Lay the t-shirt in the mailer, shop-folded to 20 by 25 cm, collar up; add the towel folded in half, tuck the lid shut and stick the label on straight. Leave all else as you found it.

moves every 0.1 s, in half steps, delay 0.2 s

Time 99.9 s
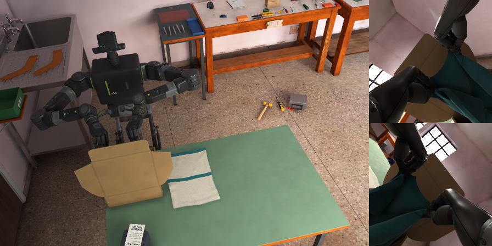C543 R378796519511583445559450437000t513552620i522546624m502554628r487547622l473549610e282788572 L414796526511583445530550581000t515454622i522448626m503451625r487453622l472451610e489761605

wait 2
R502500493e501494498 L502500491
R506504482498500501500 L506504482498500499500
R508504475496500499500 L508506475496500499500
R508504475 L510504475496500499500
R508504477496500499500 L508504477496500499500
R508504477496500499500 L506504478496500499500
R506504478496500499500 L506504478496500499500
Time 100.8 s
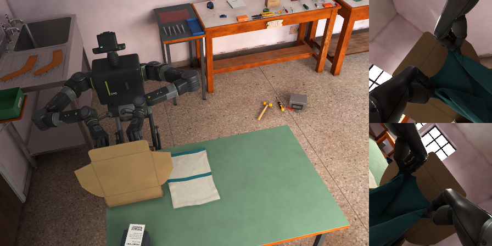C543 R380797514511582443559448438000t513552620i522546624m502554628r487547622l473549610e284788571 L416797521512581443530552580000t515454622i522448626m503451625r487453622l472451610e488763604

R506504476496500499500 L508504475496500499500e497504495
R506506476496500499500 L508504475496500499500e499504496
R508506477496500499500 L508504477496500499500e496508493
R507506480496500499500 L505506480496500499500e498508494
R506506482496500499500 L506506482496500499500
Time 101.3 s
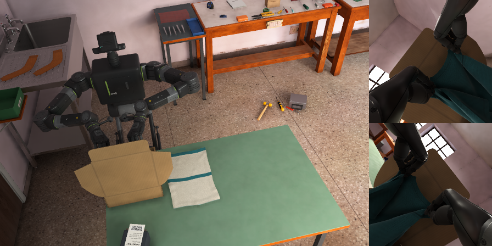C543 R382799508512580441559446439000t513552620i522546624m502554628r487547622l473549610e286790570 L418799515513580441530554579000t515454622i522448626m503451625r487453622l472451610e488764603

R504508482496500499500 L504508482
R504508484 L504510482496500501500
R506508484498500499500 L504510484
R506510484498500499500 L506508484496500499500
R506510482496500499500 L506508484
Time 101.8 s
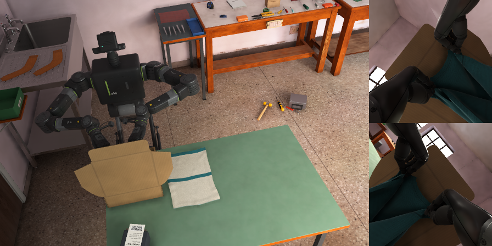C543 R383801502512578438559444441000t513552620i522546624m502554628r487547622l473549610e288792570 L419801510513578439531556577000t515454622i522448626m503451625r487453622l472451610e487767602

R504508484 L506508484
R502504491 L504504491
hold
hold
R499496502
